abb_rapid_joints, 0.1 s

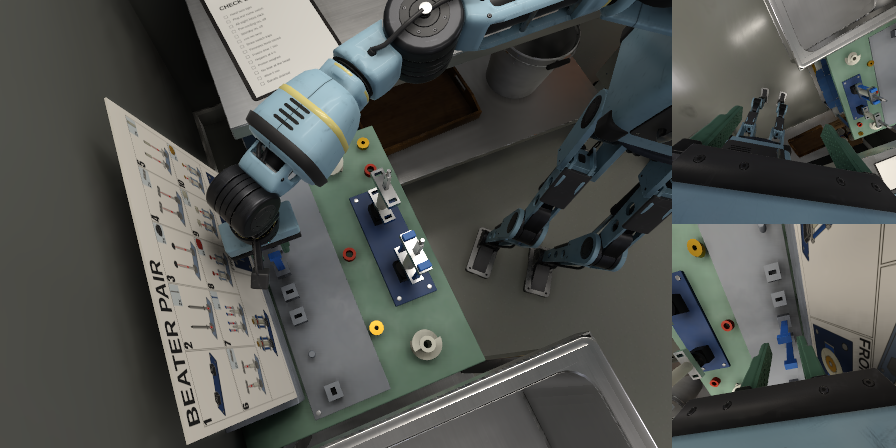R joints 87 60 -91 38 98 -76 -64, 472 -663 927, 2 2 -100, 66 -75 -1, 36. L joints 117 0 -71 85 -74 110 -90, 361 -61 1255, 0 0 -100, 0 -100 0, 110. Torso joints 505. Base. Camera 623 -480 1629, -31 -13 -94, -34 94 -1
T_ROB_R: MoveAbsJ [87.3,59.9,-91.2,37.8,97.7,-76.5,-64.2], vmax, fine, tool0;
T_ROB_R: g_MoveTo 35.8;
T_ROB_L: MoveAbsJ [117.4,0.2,-71.2,84.6,-74.1,109.8,-90.1], vmax, fine, tool0;
T_ROB_L: g_MoveTo 110.0;
Set_torso [505.0];
Set_base [0.0,0.0,0.0];

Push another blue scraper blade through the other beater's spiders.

T_ROB_R: MoveAbsJ [87.3,60.2,-91.3,38.5,97.3,-76.0,-63.7], vmax, fine, tool0;
T_ROB_L: MoveAbsJ [117.3,0.2,-71.2,84.6,-74.1,109.8,-90.1], vmax, fine, tool0;
Set_base [0.1,0.1,0.0];
